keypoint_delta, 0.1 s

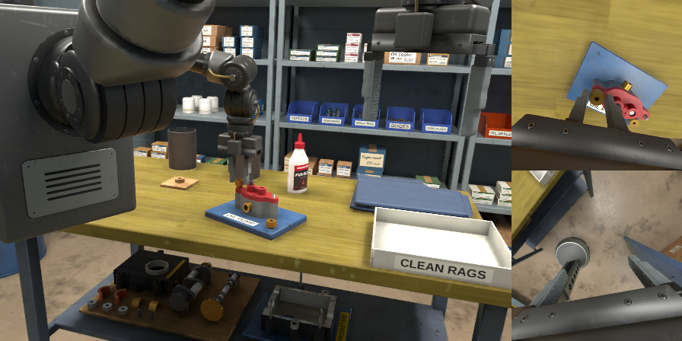R 191 75 501, 0 100 0, 71 0 -71, 110. L -35 348 1118, 0 100 0, 92 0 -40, 30. Camera 1422, 1 28 96, 100 -3 0

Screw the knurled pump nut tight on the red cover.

R500500500 L500500501472500511527500488
